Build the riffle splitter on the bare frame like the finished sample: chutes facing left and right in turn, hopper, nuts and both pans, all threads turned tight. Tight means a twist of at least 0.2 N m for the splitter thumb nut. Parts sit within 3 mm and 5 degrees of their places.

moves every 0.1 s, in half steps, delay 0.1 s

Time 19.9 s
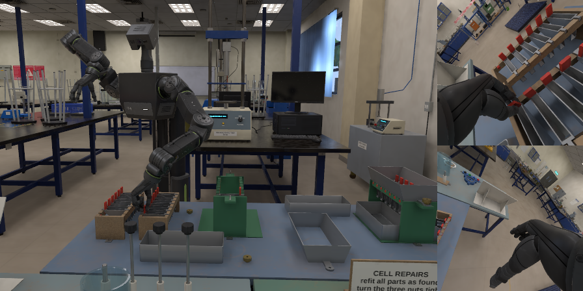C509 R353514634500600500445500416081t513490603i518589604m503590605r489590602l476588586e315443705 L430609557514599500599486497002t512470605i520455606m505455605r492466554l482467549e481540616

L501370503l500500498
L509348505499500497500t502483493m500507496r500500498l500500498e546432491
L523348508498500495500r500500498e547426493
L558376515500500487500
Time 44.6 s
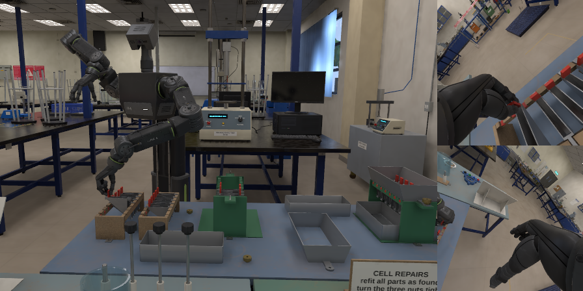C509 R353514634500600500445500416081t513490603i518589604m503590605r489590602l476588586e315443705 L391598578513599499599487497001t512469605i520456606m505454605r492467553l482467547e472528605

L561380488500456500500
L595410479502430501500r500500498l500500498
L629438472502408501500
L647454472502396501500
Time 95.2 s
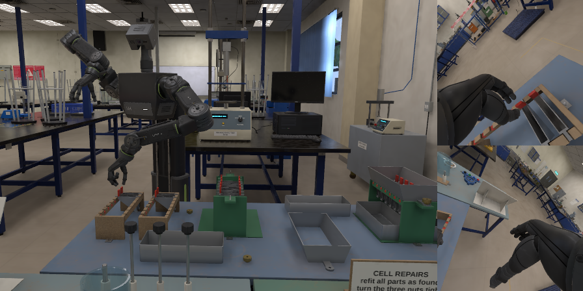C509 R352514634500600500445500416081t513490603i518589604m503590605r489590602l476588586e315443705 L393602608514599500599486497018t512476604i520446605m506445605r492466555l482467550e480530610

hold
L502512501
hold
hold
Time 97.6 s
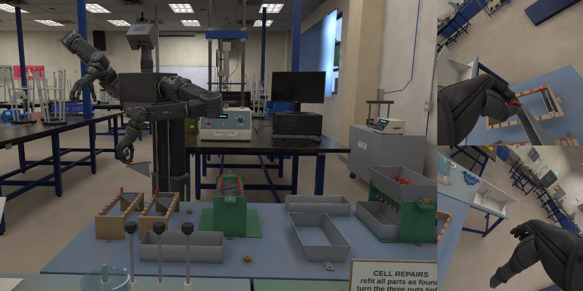C509 R353514634500600500445500416081t513490603i518589604m503590605r489590602l476588586e315443705 L408574602521596518589473536002t513469604i520455605m506455605r492466550l482466545e492516612

L655468465518386475500
L661472475515386476500r500499498l500499498
L663474483512386477500
L668476493507384479500
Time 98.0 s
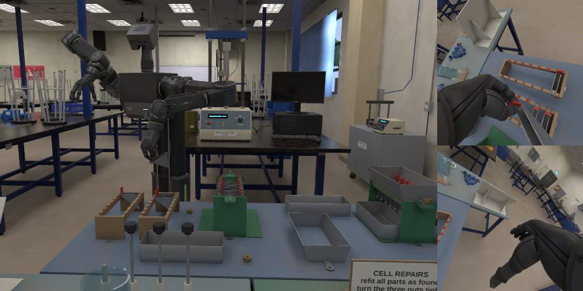C509 R353514634500600500445500416081t513490603i518589604m503590605r489590602l476588586e315443705 L434569597514590541545458579002t513469604i520455605m506455605r492465548l482466543e507504623

L671478503502384479500e560430600
L675480512498384478500t502485494r499499499
L675482521494386478500
L674486530491388479500
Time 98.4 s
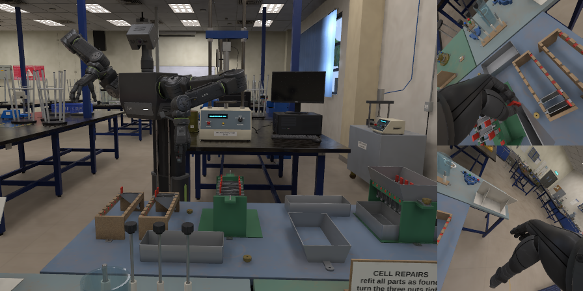C509 R353514634500600500445500416081t513490603i518589604m503590605r489590602l476588586e315443705 L462565597494589545482455587001t513469604i520455605m506455605r491464547l482465543e517492640

L672488538486390479500
L671490545485392478500e506428594
L670490551481394476500
L669494557479398475500
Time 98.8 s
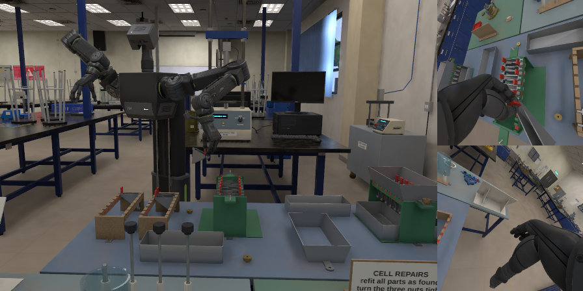C509 R353514634500600500445500416081t513490603i518589604m503590605r489590602l476588586e315443705 L491564603480594529428466560001t513469604i520455605m506455605r491464547l482465543e521480658

L661496559477402476500
L641508555478416477500
L613522547483432482500
L572538532489458487500e505514507
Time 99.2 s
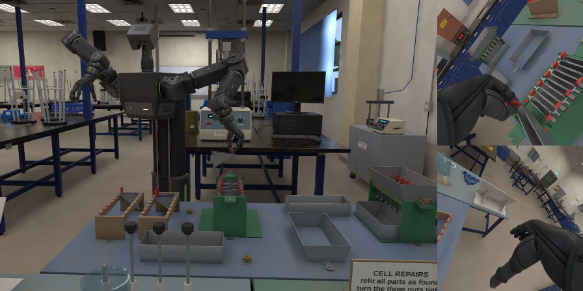C509 R353514634500600500445500416081t513490603i518589604m503590605r489590602l476588586e315443705 L517564611482598506403482517001t513469604i520455605m506455605r491464547l482465543e520472671

L538544518495478493500e507524490
L514534508497492496500
hold
hold
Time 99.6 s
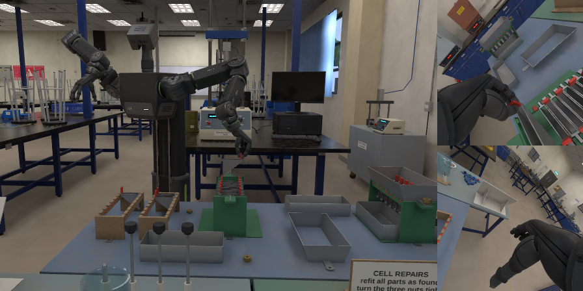C509 R353514634500600500445500416081t513490603i518589604m503590605r489590602l476588586e315443705 L524571614486599500401486504001t513469604i520455605m506455605r491464547l482465543e521475671

hold
hold
hold
L499518502502498501500
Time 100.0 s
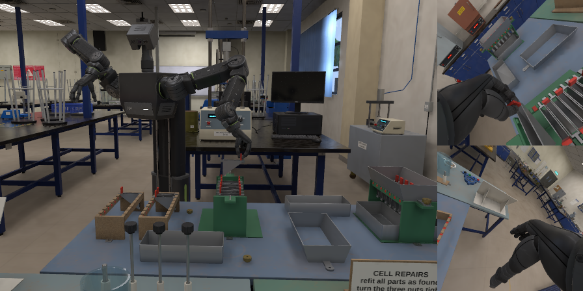C509 R353514634500600500445500416081t513490603i518589604m503590605r489590602l476588586e315443705 L524571614486599500401486503001t513469604i520455605m506455605r491464547l482465543e521475670

L500540500503494499500m498508496
L494568494503492499500
L490582490500490500500
L487580491500494500500
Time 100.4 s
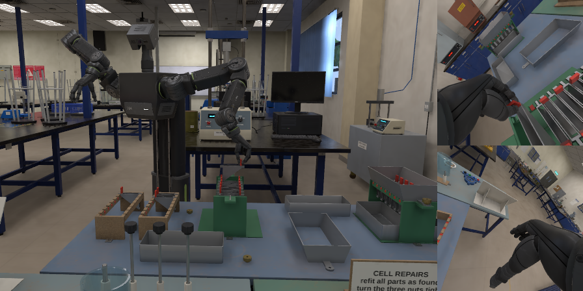C509 R353514634500600500445500416081t513490603i518589604m503590605r489590602l476588586e315443705 L524579613486599501401486500001t513469604i520455605m504455605r491464547l482465543e522478666

L489568494500498500500
L491550500500502500500
L495536504t501489496i498506498m500506497
L498522504500504500500t501496499i499502499m500502499
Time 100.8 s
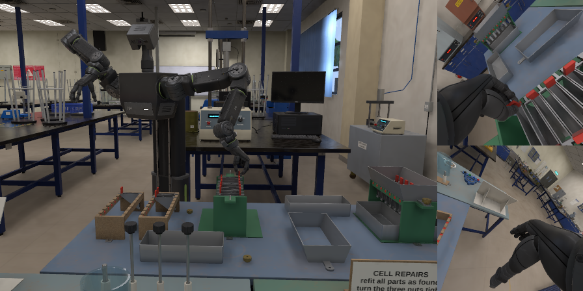C509 R353514634500600500445500416081t513490603i518589604m503590605r489590602l476588586e315443705 L522590611486599501401486499001t512469604i520455605m504455605r491464547l482465543e522485656

L498512504500504500500t500501500i500499500m500499500
Li501498500m500499500
Lt500501500i500498500m500498500
Lt500502500i500497500m500498500
Lt500506500i500493500m500493500r500501501l500500501
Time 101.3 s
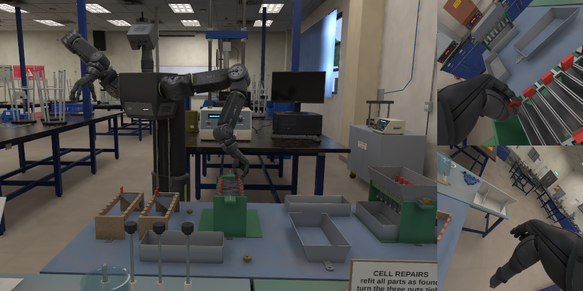C509 R353514634500600500445500416081t513490603i518589604m503590605r489590602l476588586e315443705 L522593612486599501401486501005t512471604i520453605m504453605r491464547l482465543e522487654

L501498503i500493500r500501504l501502502
Lt500503500m501495500r500501503l500501504
Lr500501505l500501503
L499488502
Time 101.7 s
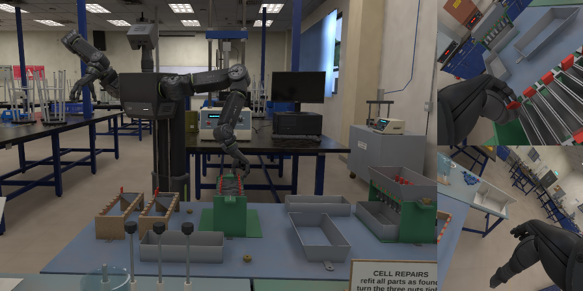C509 R353514634500600500445500416081t513490603i518589604m503590605r489590602l476588586e315443705 L522593612486599501401486501017t512476604i520446605m504446605r491465550l482467545e522487654

L498466504r500501504l500500501
L495446502500506500500r500500502l501500501
L485434499503514504500r500500502l501500501e501472539
L464442487509534509500l500500501e502478530
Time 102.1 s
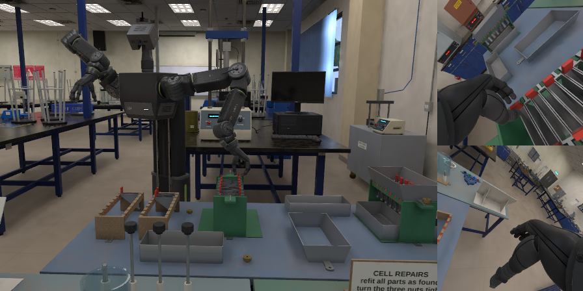C509 R353514634500600500445500416081t513490603i518589604m503590605r489590602l476588586e315443705 L522588611486599502401486501018t512476604i520445605m505446605r491466555l482467547e522484657

L437464473517558516500l500500501
L411488463521584520500l500500501
L391502457523602524500l501500501
L381506459523610524500l501500501
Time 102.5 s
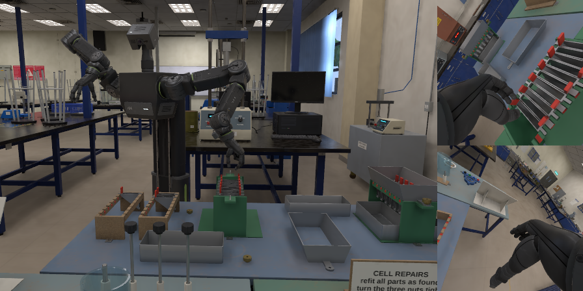C509 R353514635500600500445500416081t513490603i518589604m503590605r489590602l476588586e315443705 L513581608481597514407478528018t512476604i520445605m505446605r491466556l482467548e522482659

L378506464521614525500
L378508473517614523500l500500501
L377510479513616523500e490532451
L377514484508616523500
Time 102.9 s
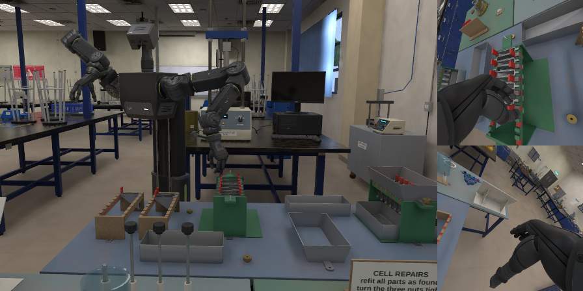C509 R353514634500600500445500416081t513490603i518589604m503590605r489590602l476588586e315443705 L493583602486591539446460574018t512476604i520445605m505446605r491466556l482467549e520484650

L379516489505618521500
L379518496500618521500
L380520504496616520500
L381522513492616523500
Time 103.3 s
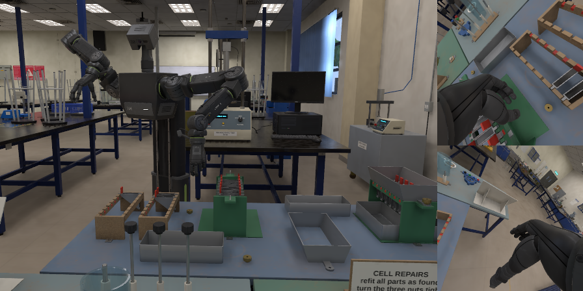C509 R353514634500600500445500416081t513490603i518589604m503590605r489590602l476588586e315443705 L473585599505589546510454588018t512476604i520445605m505446605r491466556l482467550e518491641

L383524519489616524500
L386526525485616524500
L390528532481614526500
L394530536479610527500
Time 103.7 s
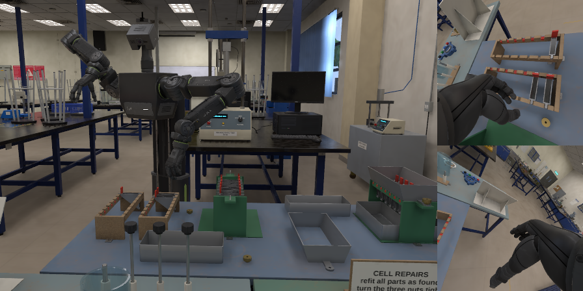C509 R353514634500600500445500416081t513490603i518589604m503590605r489590602l476588586e315443705 L453589601521592532569463562018t512476604i520445605m505446605r491466556l482467550e514498632

L401534540476606528500
L419548536478588524500
L444570529483562518500
L467582519492536511500
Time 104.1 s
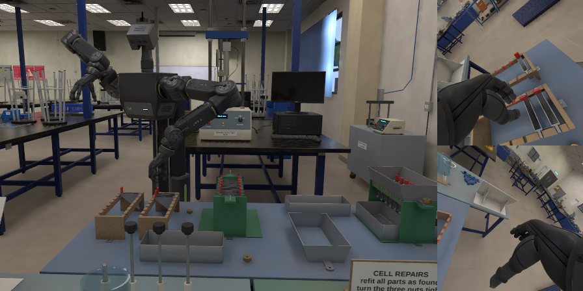C509 R353514634500600500445500416081t513490603i518589604m503590605r489590602l476588586e315443705 L436596605519598506597481511018t512476604i520445605m505446605r491466556l482467550e508507625

L485576510
L495554504e477528483
L501528503
hold
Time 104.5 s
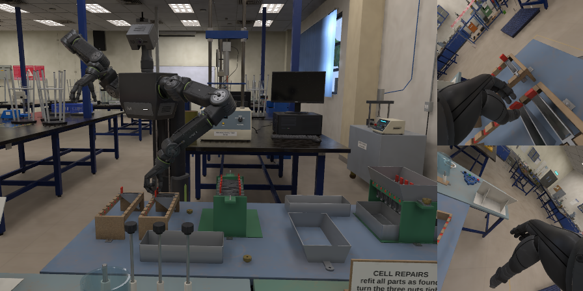C509 R353514634500600500445500416081t513490603i518589604m503590605r489590602l476588586e315443705 L432609607514599500599486496018t512476604i520445605m505446605r491466556l482467550e503515621

hold
hold
hold
Lt500498500i500503500m500503500
L498500504t500495500i500505500m500505500
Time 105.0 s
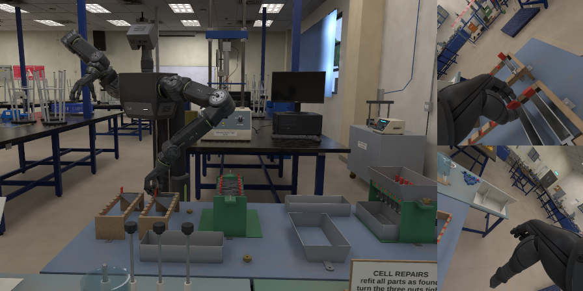C509 R353514634500600500445500416081t513490603i518589604m503590605r489590602l476588586e315443705 L432610607514599500599486497018t512476604i520445605m505446605r491466556l482467550e503515621

L498500504499500502500i500505500m500505500
Lt500496500i500505500m500506500
Lt500496500i500505500m500506500
Lt500496500i500505500m500506500
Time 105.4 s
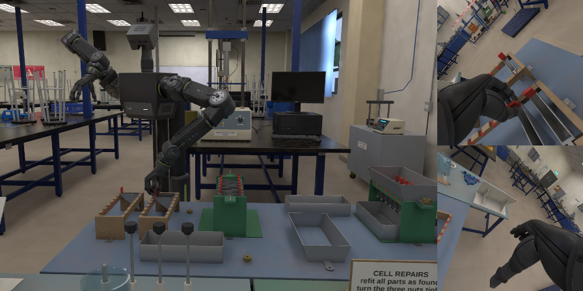C509 R353514634500600500445500416081t513490603i518589604m503590605r489590602l476588586e315443705 L432610607513599499599487497008t512472604i520451605m505451606r491466556l482467550e503515621

Li500506500m500501499
L499494502t501496499i499502499m500502498
L499476502t501489496i498504498m500505497r500500498l500500499
L499450502t502484493i498506496m499508496l501500498
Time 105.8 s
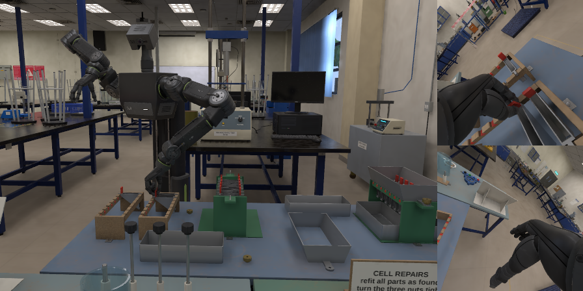C509 R353514634500600500445500416081t513490603i518589604m503590605r489590602l476588586e315443705 L432610607513599499599487497004t512471605i521455607m505454605r491466556l482467550e503515621

L498404504t502482493r500500497
L500366504t502481493i498508496m499508497l501500498
L506344497t502482494i498509496r500500498l501500498
L520348488r500500498l500500498
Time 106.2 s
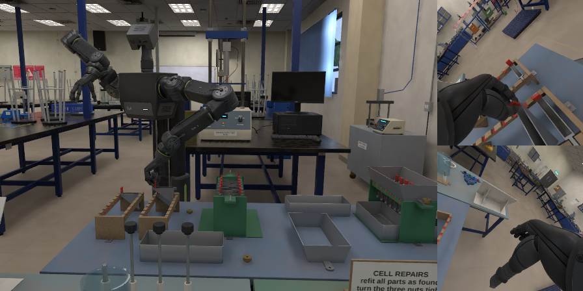C509 R353514634500600500445500416081t513490603i518589604m503590605r489590602l476588586e315443705 L432597607513599499599487497001t513469604i520454605m504455605r491466553l482467548e507508624

L553376469501500498500i498510496r500500498l500500498
L590406455
L629434463r500500498l500500498e545444585
L655450486
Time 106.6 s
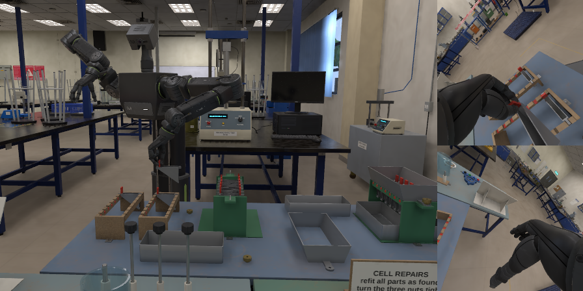C509 R353514634500600500445500416081t513490603i518589604m503590605r489590602l476588586e315443705 L439575602514599499599486497001t512469605i520455605m504456606r492467551l482467545e514497633

L667464519
L671474545t501483493r500499498l500499499
L668482563
L662490574
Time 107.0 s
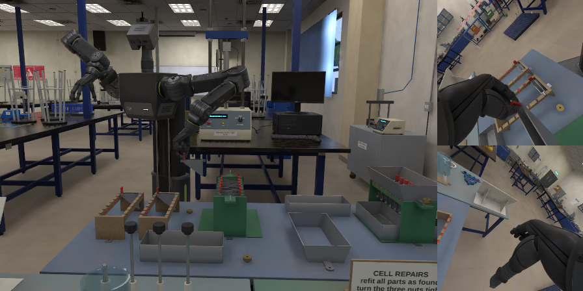C509 R353514634500600500445500416081t513490603i518589604m503590605r489590602l476588586e315443705 L467568602513599499599487497001t512469605i520455605m504456606r492466549l482467544e522487653

L651496579
L634504577
L598520559
L561532539
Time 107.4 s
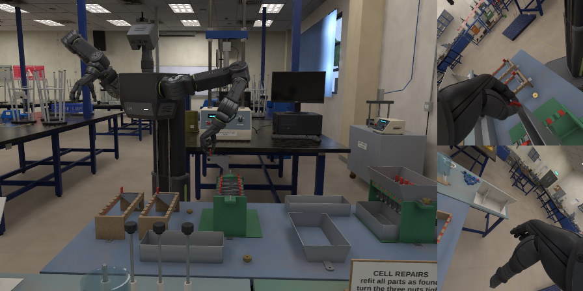C509 R353514634500600500445500416081t513490603i518589604m503590605r489590602l476588586e315444705 L492566615513599499599487497001t512469604i520455605m504456606r492466548l482466543e523482673

L528528520
L510516507
hold
hold
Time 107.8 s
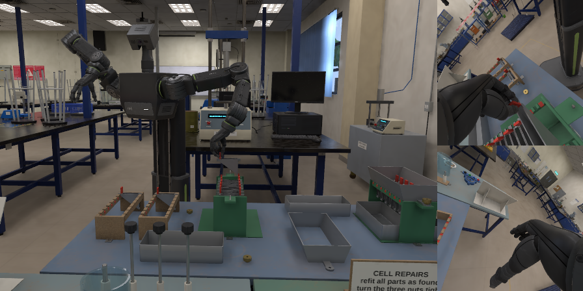C509 R353514634500600500445500416081t513490603i518589604m503590605r489590602l476588586e315444705 L500571619513599499599487497001t512469604i520455605m504456606r492466548l482466543e524483677

hold
hold
L498516504496504500500
L499538502490508501500
